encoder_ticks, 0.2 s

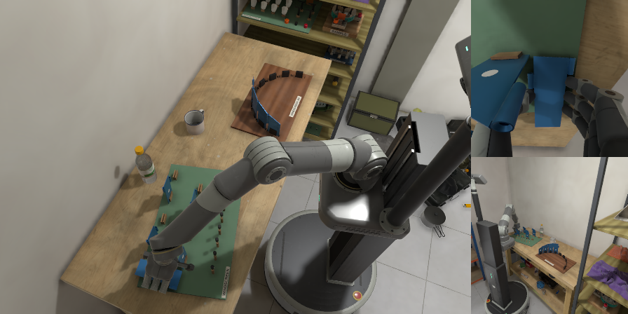R joints -29 57 5 75 -27 42 -52, 682 371 37, 23 4 -97, 7 100 6, 52, tips 0 -39 176, 30 37 178, 0 37 178, -30 37 178. Torso joints 859. Base. Camera 361 697 1338, 9 -55 -83, -99 -15 0
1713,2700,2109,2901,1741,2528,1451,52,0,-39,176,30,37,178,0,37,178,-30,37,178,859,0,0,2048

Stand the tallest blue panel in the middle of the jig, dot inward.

1713,2698,2109,2902,1740,2530,1450,37,0,-14,169,30,23,175,0,23,175,-30,23,175,859,0,0,2048
